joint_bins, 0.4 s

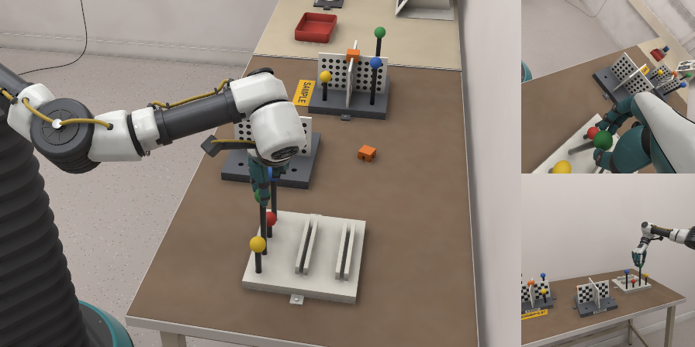R joints 27 65 61 93 -97 -80, 383 -594 172, 0 0 -100, 51 86 0, 25, tips 15 24 124, 24 64 126, 7 65 125, -10 40 66, -21 39 60. Torso joints 431. Base. Camera -172 -1318 901, 48 63 -60, 78 -62 -3

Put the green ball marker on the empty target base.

128 128 128 128 128 128 19 129 146 123 127 122 126 127 123 125 128 128 126 129 128 125 128 128 128 128
